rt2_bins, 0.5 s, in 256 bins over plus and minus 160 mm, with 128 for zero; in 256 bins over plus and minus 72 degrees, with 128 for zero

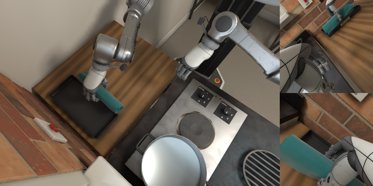R 742 -361 944, -1 0 -100, 99 -14 -1, 40, tips 14 20 135, 25 77 136, 6 76 135, -11 77 132. L 472 -88 997, 0 0 -100, -95 32 0, 30, tips 15 -27 134, 25 -74 135, 6 -74 135, -11 -75 132. Base. Camera 891 -66 1620, -33 -20 -92, -52 85 0

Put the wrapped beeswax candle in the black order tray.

0 192 89 117 127 128 131 193 128 128 128 128 128 128 128 128 128 128 128 128 128 128 128 128 128 128 181 128 128 128 128 128 128 128 128 128 128 128 128 128 128 128
